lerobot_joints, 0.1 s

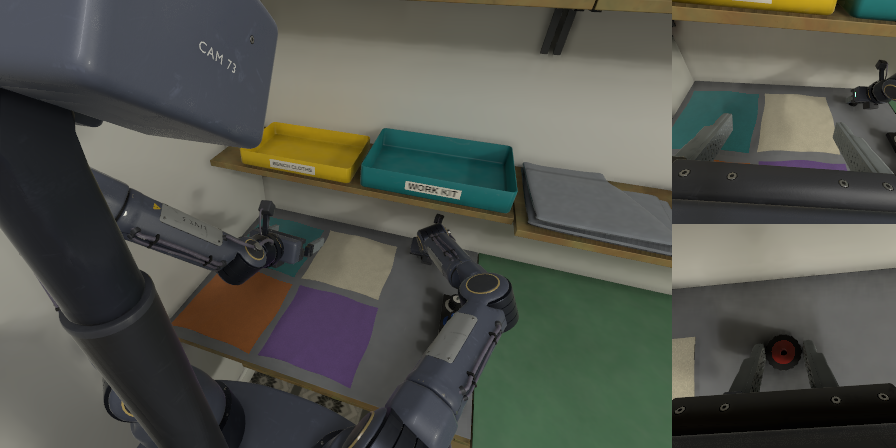R joints 19 80 44 48 -89 42 35, 779 -207 19, 57 -1 -82, -1 -100 0, 41. L joints -35 10 -4 139 -127 41 131, 452 104 283, 90 -6 -44, -7 -100 0, 110. Torso joints 469. Base. Camera -117 -180 819, 74 24 -62, 32 -95 1
{"right_j1.pos": 18.6, "right_j2.pos": 80.3, "right_j3.pos": 44.1, "right_j4.pos": 47.6, "right_j5.pos": -89.1, "right_j6.pos": 41.6, "right_j7.pos": 34.8, "right_grip.pos": 37, "left_j1.pos": -34.6, "left_j2.pos": 10.0, "left_j3.pos": -4.3, "left_j4.pos": 138.7, "left_j5.pos": -126.8, "left_j6.pos": 41.0, "left_j7.pos": 130.9, "left_grip.pos": 100, "t1.pos": 469.2, "forward.pos": 0.0, "left.pos": 0.0, "turn_left.pos": 0.0}

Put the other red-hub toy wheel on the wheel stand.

{"right_j1.pos": 18.6, "right_j2.pos": 80.3, "right_j3.pos": 44.1, "right_j4.pos": 47.6, "right_j5.pos": -89.2, "right_j6.pos": 41.6, "right_j7.pos": 34.8, "right_grip.pos": 25, "left_j1.pos": -34.6, "left_j2.pos": 10.0, "left_j3.pos": -4.3, "left_j4.pos": 138.7, "left_j5.pos": -126.8, "left_j6.pos": 41.0, "left_j7.pos": 130.9, "left_grip.pos": 100, "t1.pos": 469.2, "forward.pos": 0.0, "left.pos": 0.0, "turn_left.pos": 0.0}
